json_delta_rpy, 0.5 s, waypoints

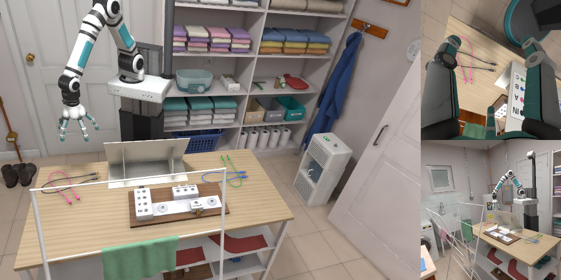R 494 -114 257, 0 0 -100, 0 100 0, 158, tips 0 -90 147, 85 -28 147, 53 73 147, -53 73 147, -85 -28 147. Base. Camera 1565 613 1096, -82 -5 -57, -15 98 12

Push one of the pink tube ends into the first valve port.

{"arm": {"position": {"x": 2.3, "y": -0.2, "z": -0.8}, "rotation": {"roll": 0.9, "pitch": 0.0, "yaw": -6.9}, "grip": 0.96, "thumb": {"thumb_x": 0.0, "thumb_y": 7.2, "thumb_z": 0.0}, "index": {"index_x": -7.3, "index_y": 2.1, "index_z": 0.1}, "middle": {"middle_x": -4.0, "middle_y": -6.0, "middle_z": 0.0}, "ring": {"ring_x": 4.0, "ring_y": -6.0, "ring_z": 0.0}, "little": {"little_x": 7.3, "little_y": 2.1, "little_z": 0.0}}, "base": {"forward": -0.2, "left": -0.3, "turn_left": 0.0}}
